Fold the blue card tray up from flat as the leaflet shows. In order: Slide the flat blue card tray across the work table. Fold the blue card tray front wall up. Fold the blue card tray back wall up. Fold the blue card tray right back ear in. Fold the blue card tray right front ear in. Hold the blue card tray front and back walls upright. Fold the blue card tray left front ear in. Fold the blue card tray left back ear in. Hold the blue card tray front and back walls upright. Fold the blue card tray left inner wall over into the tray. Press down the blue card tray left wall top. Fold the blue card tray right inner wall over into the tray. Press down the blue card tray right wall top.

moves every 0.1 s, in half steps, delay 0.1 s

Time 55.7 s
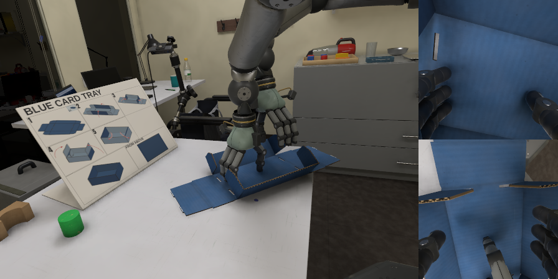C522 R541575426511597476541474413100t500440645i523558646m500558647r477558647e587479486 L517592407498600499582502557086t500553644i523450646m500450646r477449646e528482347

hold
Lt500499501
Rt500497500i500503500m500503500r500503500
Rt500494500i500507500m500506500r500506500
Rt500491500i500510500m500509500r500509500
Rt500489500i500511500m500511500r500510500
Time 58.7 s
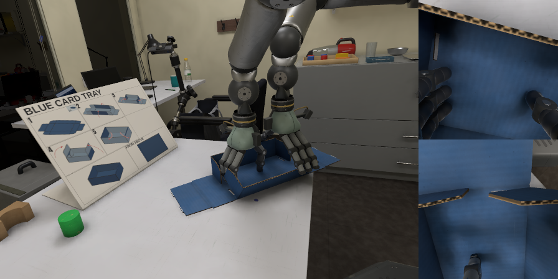C522 R545586417501600500543499410126t500398625i523603628m500601629r477603628e580479471 L517592407498600499582502557086t500554645i523450647m500450646r477450646e528482346

R492496517
R495498513
R496500511i500499501m500499501
Rm500498501
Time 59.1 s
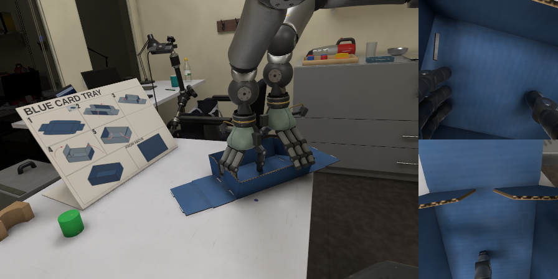C522 R543585420501600498543497410126t500398625i523603628m500604628r477603628e581478474 L517592407498600499582502557086t500554645i523450647m500450646r477450646e528482346

Rt500500501i500498501r500499501
Rm500498501
hold
hold
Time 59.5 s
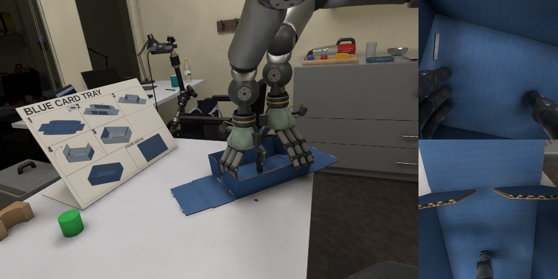C522 R543585421501600497543497410126t500397625i523601629m500602629r477603628e581478474 L517592407498600499582502557086t500554645i523450647m500450646r477450646e528482346

Rt500502501
Rt500507506i500495504m500495504r500494505
Rt500515513i500488510m500487510r500484512
Rt500518515i500479514m500479514r500478514
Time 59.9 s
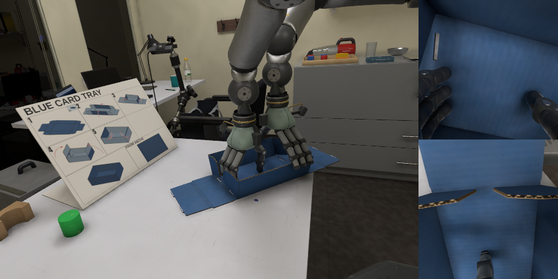C522 R543585421501600497543497410126t500399626i523600630m500600630r477601630e581478474 L517592407498600499582502557086t500553645i523450647m500450646r477450646e528482346

Rt500523517i500482512
Rt500520513i500482510m500484509r500483509
Rt500517510i500486507m500487507r500487507
Rt500514507i500486506m500487506r500488506
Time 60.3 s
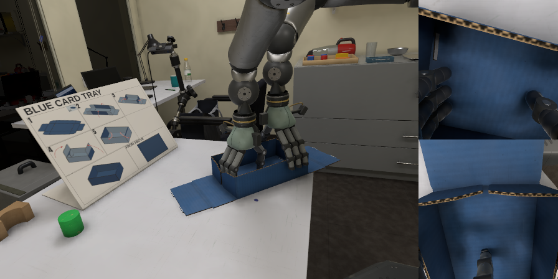C522 R543584421501600498543498410126t500415640i523584642m500583642r477583642e581478474 L517592407498600499582502557086t500553645i523450647m500450646r477449646e528482346

Rt500515508i500485507m500486507r500487507
Rt500517508i500484507m500484507r500485507
Rt500519508i500483507m500483507r500483507 Le500522500
Rt500521509i500481508m500481508r500481508 Le498534496
Rt500522509i500480508m500480508r500481508 L502514499t500498500i500503500m500504500r500504500e500536489
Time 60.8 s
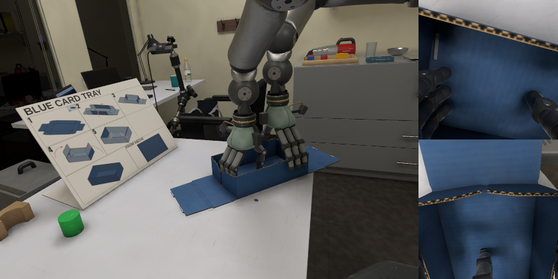C522 R543584420501600497543497410126t500417640i523581643m500581643r477581643e581477474 L517592407498600499582502557086t500553645i523450647m500450646r477449646e528484346

R500506504t500523510i500479508m500480508r500480508 L502474499t500493500i500505500m500506500r500506500e497514484
R500502504t500525510i500478508m500479508r500479508 L499426498t500486500i500509500m500509500r500510500e496488476
R503500501i500477508m500478508r500478508 L499392498t500478499i500513500m500512500r500513500e499454478
R505500502502498499500t500526511i500477508m500477508r500477508 L504394494500498500500t500478498i500512500m500512500r500513500e502420484
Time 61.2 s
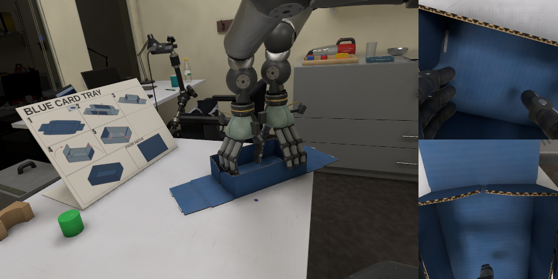C522 R542584421501600497543497410126t500416640i523579645m500579645r477579645e581477475 L516582407499600499582502557071t500545645i523456647m500456646r477457646e527484342

R507500510502486499500t500527511i500477507m500477507r500477507 L510428478501488497500t500506500i500499500m500499500r500499500e503430477
R508502518502474499500t500529512i500478507 L512472458505476496500t500506501i500498500m500498500r500498501e502462455
R509502520500468500500t500531512m500479506r500479506 L513500446506470493500e500494436
R509502520500466500500t500532513 L512500444506470493500t500499500i500502500m500503500r500502500
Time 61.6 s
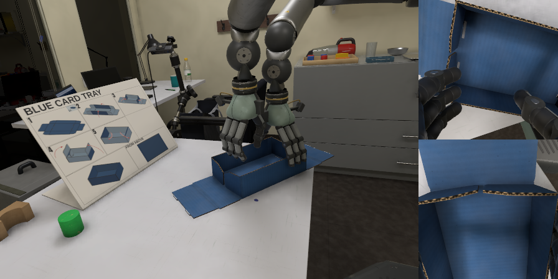C522 R543583423501600498554498416126t500414639i523575646m500574646r477574646e582475475 L518570401500600502574499567062t500540645i523461647m500460646r477461647e528471334

R509502520499464498500t500534513 L514498443507470495500t500497500i500501500m500501500r500502500
R510502522499466498500t500535513i500479506 L513498442505470496500t500491499i500504500m500504500r500504500
R510502522500466500500t500537514 L513498440504470494500t500498500i500503500m500502500
R510502522499464498500t500538514 L513498442506470493500t500496500i500505500m500505500r500505500
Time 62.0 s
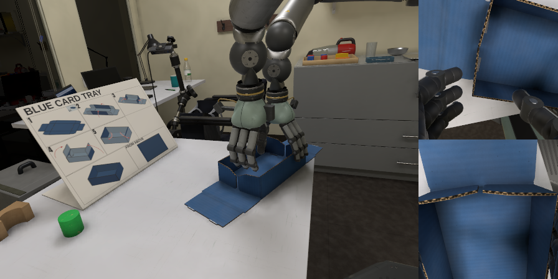C522 R545583428502600499573498432126t500413639i523574646m500574646r477574647e583473478 L521570388503600507557493582055t500536645i523463647m500463647r477464647e529473318

R508502523499464498500t500539514 L511498441507470495500t500497500i500505500m500505500r500505500
R507502521499466498500t500540514 L507502438507472495500t500495500i500505500m500505500r500505500
R508502523499466498500 L496516432510482493500t500495500i500505500m500505500r500505500
R509502520499468498500e503488503 L482532429516494493500t500495500i500505500m500505500r500505500
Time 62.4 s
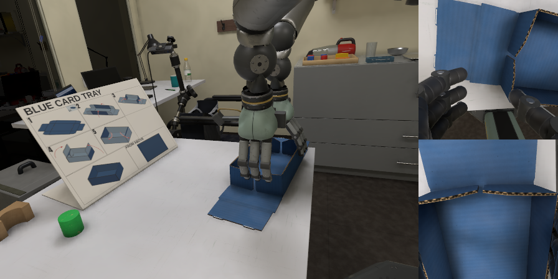C522 R546583432502600500588498453126t500413639i523574646m500574646r477574646e584470480 L523571375505599514537485592047t500533645i523468647m500468647r477469647e534475300

R508502512499480498500r500481505e501490497 L473542424518498492500t500496500i500505500m500505500r500504500
R504502505 L472544427518498492500t500496499i500502499m500502499r500502499
R504498505492498501500 L483546453520500491500t500491498i500505499m500504499r500505499
R506494508486498504500r500482506 L495544485523500492500t500499500i500501500m500501500r500501500
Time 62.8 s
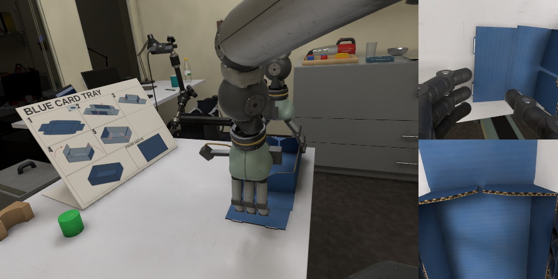C522 R546583434501600499593498464126t500413639i523574646m500574646r477573646e585468481 L518580359512595528534470589038t500528645i523473646m500473646r477473646e544482282

R508492512482500504500t500540514m500481506 L503542501523500492500t500496499i500503500m500502500r500503500
R507490510483500505500 L503536503521500493500t500503501i500499501m500500501r500499501e504518494
R506492504488500503500 L502522499514500496500r500499500e504506498
Li500499500
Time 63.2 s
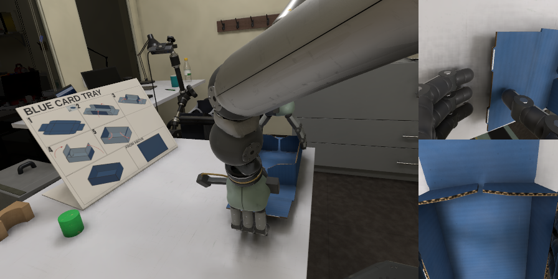C522 R547581436498599488593498464126t500414639i523574646m500574646r477574647e591468490 L518589359517589542532454583034t500526644i523475647m500474646r477475647e547487278

R502500499
R502502499498500501500
R503500501
Rm500480506
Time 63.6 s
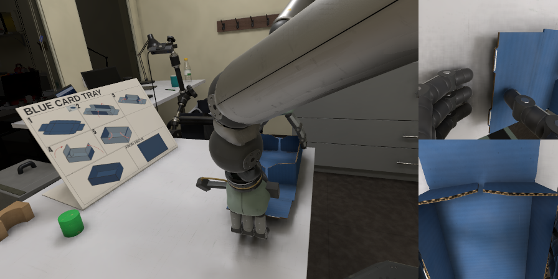C522 R547581436498599487593498464126t500414639i523575646m500575646r477574646e591468491 L517589358517588543532453582036t500527645i523474646m500474647r477474646e547487277

hold
hold
L503498503
R504498500i500478506
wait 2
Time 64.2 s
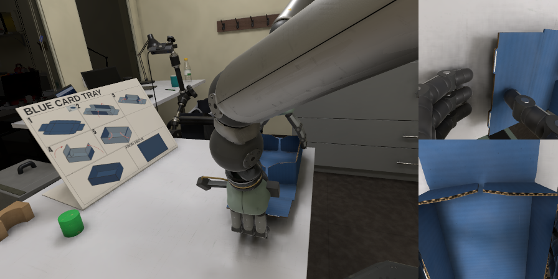C522 R547581436497599487593498464126t500414639i523574646m500574646r477574646e592468491 L518589359517589543532453582036t500527645i523474646m500474647r477474646e547487277

R503500501
Rm500479506r500481505
L508498518
Ri500479507 L516498550498500501500
R502502499502500499500 L519482564496500502500
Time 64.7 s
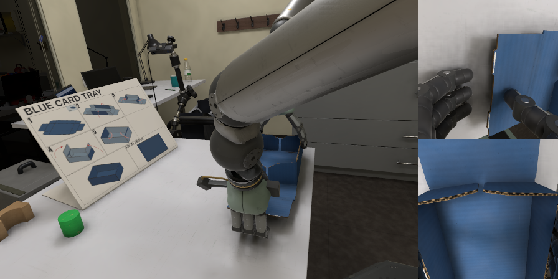C522 R547581436497599487593498464126t500414639i523574646m500574646r477574646e592468491 L518589360517588543532453582036t500527645i523474646m500474647r477474646e547487278

R500508496509500496500 L517452554493500503500
R499514492514500492500 L515432539
R500516489516500491500 L517426538496500502500
R500514491512500492500i500477507r500481506 L520432541
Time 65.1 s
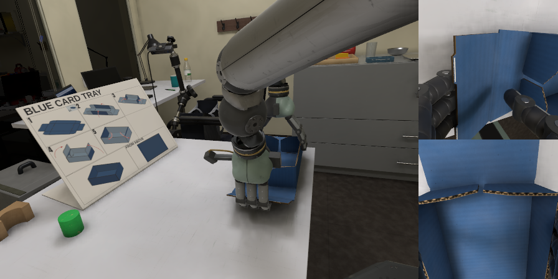C522 R547583435501600496593498464126t500414639i523575646m500575646r477574646e586468483 L522579373515590540533457584037t500527645i523473647m500473647r477473647e542484284

R502512495 L523440551500500500500
L526448563i500502500m500502499r500502500e479476538
Ri500477506 L527460567
L529470570
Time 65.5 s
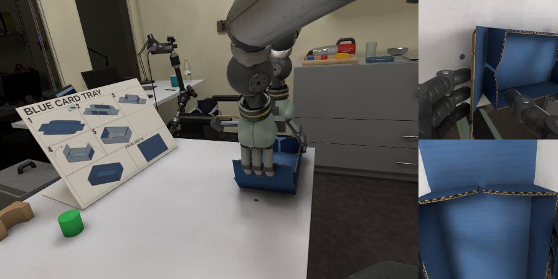C522 R547583435502600500593498464126t500414639i523575646m500574646r477574646e585468481 L526568383515591539533458585036t500527645i523473647m500473647r477473647e540480288

Ri500477506 L530484572
L524492559
L512496527
L492498486i500502500r500502500
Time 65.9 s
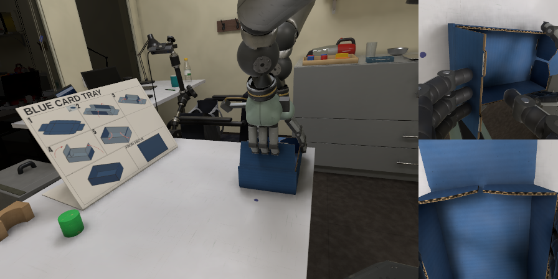C522 R547583435502600500593498464126t500414639i523574646m500574646r477574646e585468481 L531564397515591539533458585036t500527645i523474647m500474646r477474647e534479299

L471498445
Rr500482506 L457500418
L454500411i500499500r500500499
L450504413m500500501r500499500
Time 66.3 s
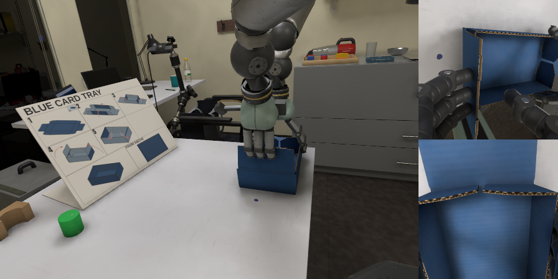C522 R547583435502600500593499464126t500414639i523574646m500574646r477574646e585468481 L526564388515591540533458585035t500527645i523475647m500474646r477475647e538479291

Rm500479507 L449514420e524500465
L449526424e517502475
L449534429502500499500e513508481
L456548441504500498500
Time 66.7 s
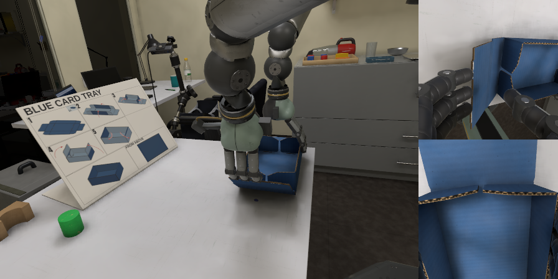C522 R547583435502600500593498464126t500414639i523574646m500575646r477574646e585468481 L515567369515590540533457584035t500527645i523474647m500474647r477474647e544479281

L469568464505500498500
Rm500478506 L484562483505500498500
L495530493
hold
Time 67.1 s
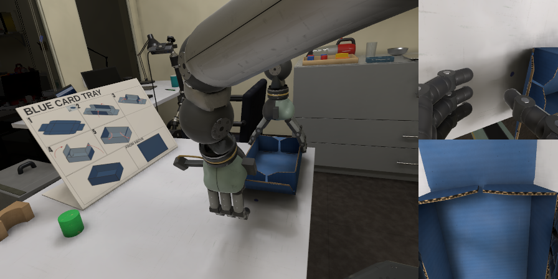C522 R547583435502600500593498464126t500414639i523574646m500575647r477574646e585468481 L508579360518588543532453582035t500527645i523474647m500474647r477474647e544484281

L503498501
hold
L505506511
L513518525
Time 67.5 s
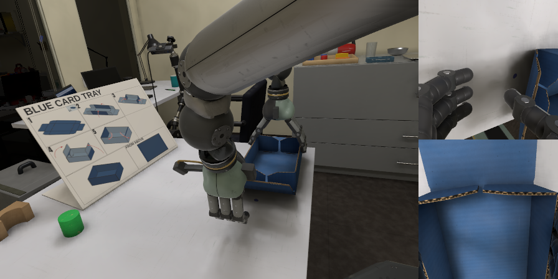C522 R547583435502600500593498464126t500414639i523574646m500574646r477574646e585468481 L508580360517588544532453582035t500527645i523474647m500474647r477474647e544485281

L519508538
L519478542496500502500
Rr500481507 L519460542493500503500
L517454543493500503500
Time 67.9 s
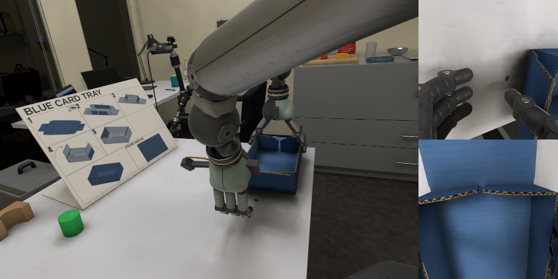C522 R547583435502600500593498464126t500414639i523574646m500574646r477574646e585468481 L511581366517589543532454583035t500527645i523474647m500474647r477474647e543485283

L520458550493500503500
L525466561491500504500
L530480568491500504500e472486554
Rr500479506 L530492572e470488557
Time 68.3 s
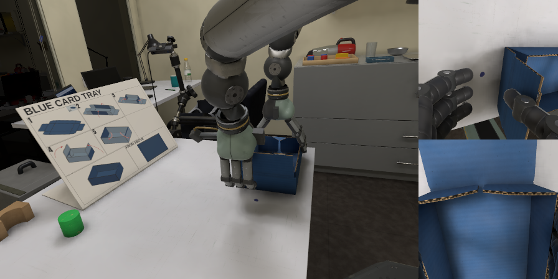C522 R547583435502600500593498464126t500414639i523574646m500574647r477575647e585468481 L515572377514592537533460586035t500527645i523474647m500474647r477474647e539481289

L526504563
L521516548
L516526537t500504501i500498500m500498500r500498500
L513534529
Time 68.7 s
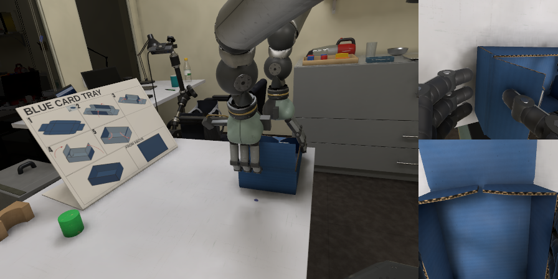C522 R547583435502600500593498464126t500414639i523574646m500574647r477574647e585468481 L520572391513593535533462586034t500526644i523474647m500474647r477474647e534481299

L512540523496500500500t500507501i500498500m500497500r500497500
L512540521492500501500t500510501i500497500m500496500r500496500
Rr500480505 L509538520484500507500t500509501r500497500
L509534516473500512500
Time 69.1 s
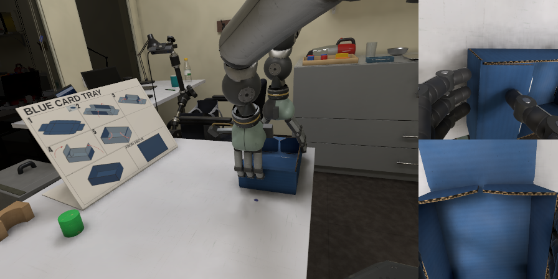C522 R547583435502600500593498464126t500414639i523574646m500574647r477574647e585468481 L522580396513594533534465587041t500530645i523472647m500471647r477471647e531484306

Ri500479506r500480505 L508532512468500512500t500499500i500502500m500503499r500502500
L505528507472500510500t500491499i500504499m500505499r500504499
Ri500478507 L503524501480500509500
Rr500480506 L501518497489500505500i500505499
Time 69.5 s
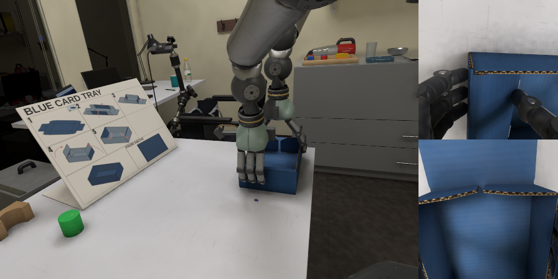C522 R547583435502600500593499464126t500413639i523574646m500575646r477574646e585468481 L523586398506599514535485592046t500534645i523470647m500470647r477470647e528484322

Rm500478506 L500516496494500501500t500496499m500505499r500504499
L499514492r500504500
L498512490t500498500
Ri500476507 L498508490500500500500
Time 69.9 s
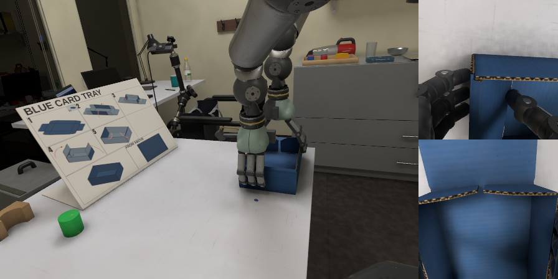C522 R547583435502600500593499464126t500413639i523575646m500574646r477574646e585468480 L523589398504600509536490593038t500529644i523473646m500473646r477473646e527485326

L497506488502500499500r500501500
L496506486504500498500m500501500
Rr500480507 L495506485504500498500t500497500r500499500
Ri500475507 L495506485504500498500
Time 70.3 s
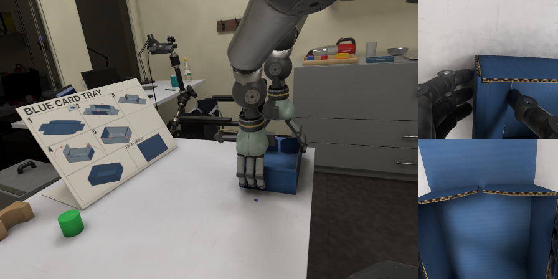C522 R547583435502600500593499464126t500413639i523575646m500574646r477574646e585468480 L522589397505599511536488593037t500530644i523475646m500475646r477474646e528485323

L496506486
hold
Rm500477506 Lt500495499
L499504492496500502500r500501500
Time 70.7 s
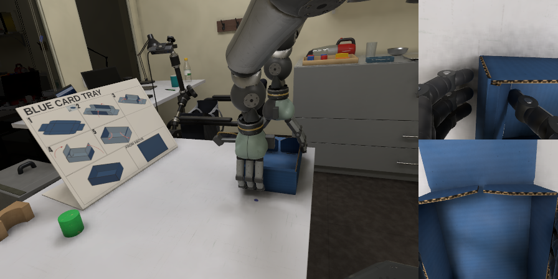C522 R547583435502600500593498464126t500413639i523575646m500574646r477575646e585468480 L522590395505599513536485592038t500531645i523475646m500475646r477474646e528486321

Ri500474506r500478506 L499504492495500502500t500494499
L499502494495500502500t500493499i500501500m500501500
Rm500478506 L499502494495500502500t500492499r500501500
Rm500478507 Lt500490498i500503500m500503500r500503500
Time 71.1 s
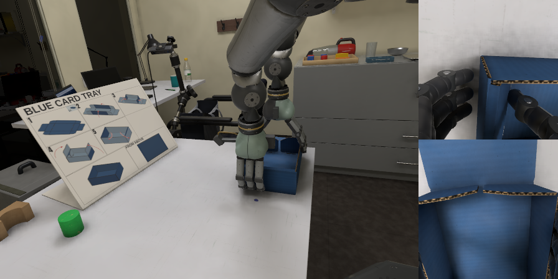C522 R547583435502600500593498464126t500413639i523574646m500574646r477574646e585468481 L522590395504599511536488592037t500531645i523475646m500475646r477474646e528485322

Rr500479507 Lt500489497i500504499m500504499r500504499
Ri500476507 Lt500488497i500504499m500504499r500504499
Lt500488497i500504499m500504499r500504499
Lt500488497i500504500m500504500r500504500
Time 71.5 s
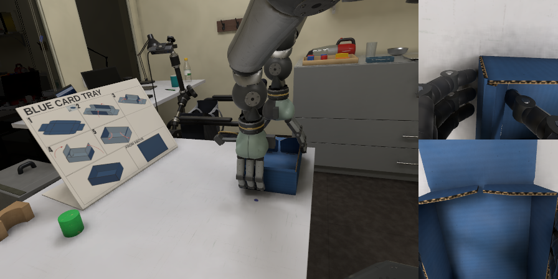C522 R547583434502600500593498464126t500413639i523574646m500575646r477575646e585468480 L522590395504599510536489592030t500527644i523478645m500479645r477478645e528485323

Rr500477507 L501500497t500487497i500504500m500504500r500504500
L502496505495498502500t500487496i500504499m500504499r500504499
Ri500475507 L504494509489498505500t500486496i500506499m500506499r500505499
Rr500477506 L503498507484500507500t500488497m500507499r500506499
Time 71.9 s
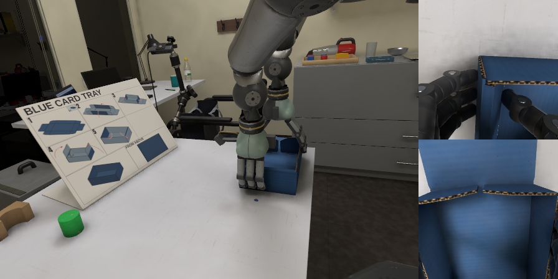C522 R547583434502600500593498464126t500413639i523574646m500575646r477575646e585468480 L522590395503600509536491593024t500522644i523480645m500480646r477480646e527485324

Rm500476507 L502502505481500506500t500493498
Rr500477506 L503504507479500507500t500497499i500504499m500504499r500503499
L502504504484500507500t500493497i500508497m500509497r500508497
L500504496495500502500t500489496i500511497m500512496r500510497
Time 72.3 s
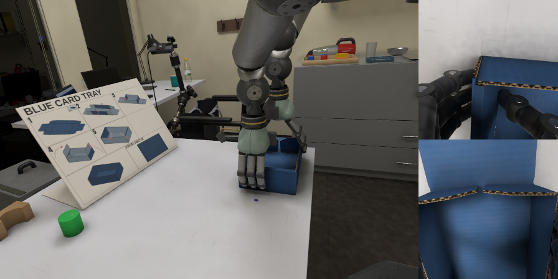C522 R547583434502600500593498464126t500413639i523574646m500575646r477574646e585468480 L522590396498600495536506593020t500518643i523480646m500480646r477480646e527484336

L499502492507500497500t500487495i500513496m500514495r500512496
L497498493518500492500t500487496m500512496r500511497
L498496496526500490500t500486495i500510497m500511497r500510497e501500432
L499494498528500490500t500486495
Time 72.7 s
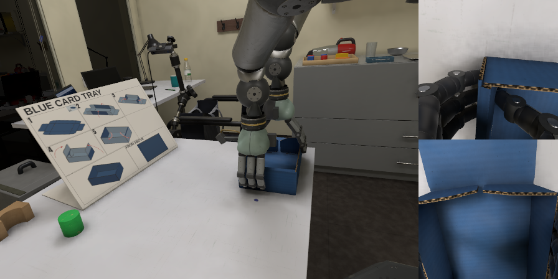C522 R547583434502600500593498464126t500413639i523574646m500575646r477574646e585468480 L521591394499600498536502593011t500515642i523486644m500486644r477486644e527484332

L500494500526500490500t500486494i500510497m500511497r500509497
L500494500528500490500t500486494i500510497m500511496r500510497
L500492500526502490500t500486494i500511497m500512496r500511497
L500492500523502492500t500484493m500512496
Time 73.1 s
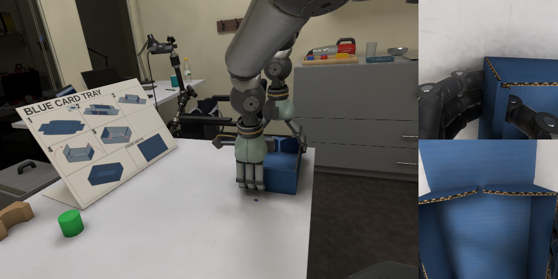C522 R547583434502600500593498464126t500413639i523574646m500575646r477574646e585468480 L521591394506598517535481592005t500511642i523489644m500489644r477488644e529486317

Rm500475506 L501492502517500495500t500482491i500512496m500513496r500511497
Ri500474507 Lt500480490r500511496
L500494504504500498500m500513495
hold
